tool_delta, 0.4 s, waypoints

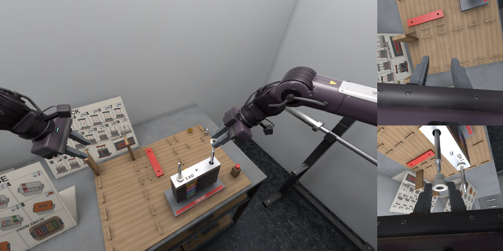R 92 425 363, -61 79 1, -1 0 -100, 27. L -322 403 309, 30 92 23, 20 18 -96, 37. Base. Camera 760, 0 70 72, 100 0 0

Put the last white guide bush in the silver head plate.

R540500548500499501473 L500500500 B500500500
